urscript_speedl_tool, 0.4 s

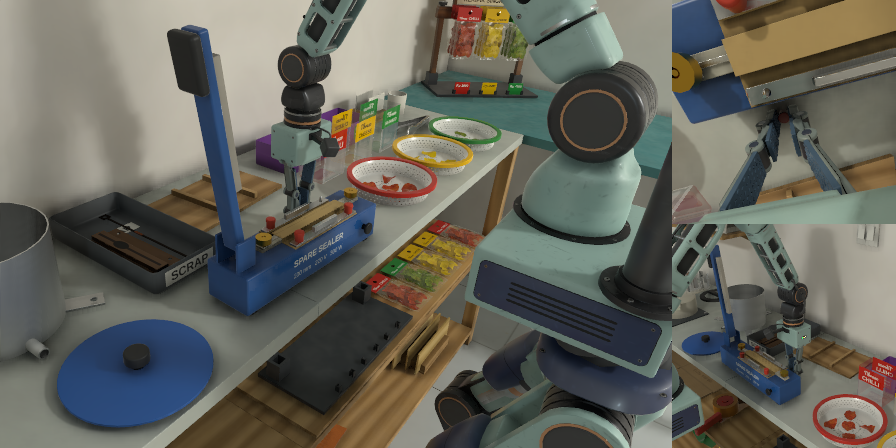R -36 499 915, 0 100 0, -60 0 -80, 14. Base. Camera 1307, 3 49 87, 100 -7 0

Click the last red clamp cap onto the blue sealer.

speedl(in_tool([-0.001, 0.000, -0.030, 0.00, 0.00, 0.00]), a=5)
rq_move(239)
set_base([0.000, 0.000, 0.000])
